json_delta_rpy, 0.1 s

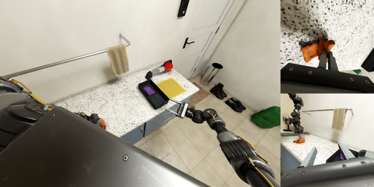R 539 -10 440, 0 100 9, 93 -3 38, 70. L 232 431 318, 37 -17 -92, 83 -38 40, 7. Base. Head 25 52. Camera 118 32 1039, 56 26 -79, 42 -91 0

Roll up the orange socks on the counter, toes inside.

{"left": {"position": {"x": -5.3, "y": 2.0, "z": -1.1}, "rotation": {"roll": -1.3, "pitch": -3.0, "yaw": 1.2}, "grip": 0.04}}
